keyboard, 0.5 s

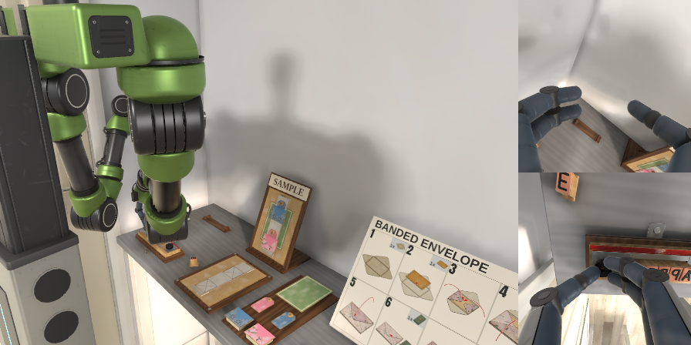R -391 674 1249, 1 100 -1, 77 -1 -64, 6, tips 0 -14 144, 12 8 146, -12 10 147. L -259 364 1386, 51 56 66, 86 -40 -32, 51, tips 0 34 131, 12 -33 133, -12 -33 133. Base. Camera 727, 0 36 93, 100 0 0

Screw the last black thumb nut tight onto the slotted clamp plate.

R> a1 r2 q20 z16 thumb 0 -11 4 index 0 19 4 middle 0 19 4 L> x1
